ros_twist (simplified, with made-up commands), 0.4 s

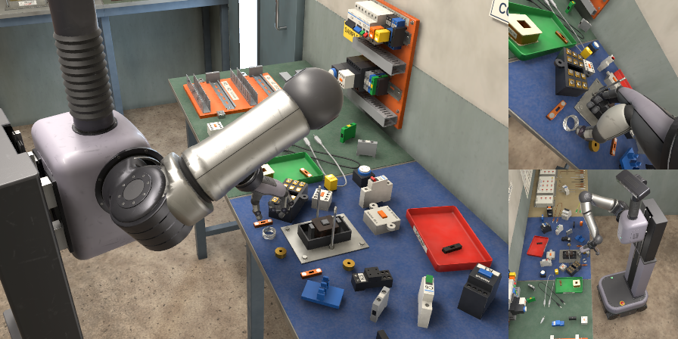R 387 -5 62, 0 0 -100, 97 -26 0, 35, tips 13 16 105, 20 63 106, 5 63 105, -8 34 56. Base. Camera -148 -757 792, 46 70 -55, 83 -55 0

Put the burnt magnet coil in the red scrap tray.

twist: {linear: {x: 0.000, y: 0.000, z: 0.003}, angular: {x: 0.00, y: 0.00, z: 0.00}}
gripper: {position: 0.036}
thumb: {thumb_x: 0.000, thumb_y: 0.000, thumb_z: 0.000}
index: {index_x: -0.001, index_y: 0.005, index_z: 0.000}
middle: {middle_x: 0.000, middle_y: -0.003, middle_z: -0.002}
ring: {ring_x: 0.000, ring_y: 0.000, ring_z: 0.000}
cmd_vel: {linear: {x: 0.000, y: 0.000}, angular: {z: 0.000}}
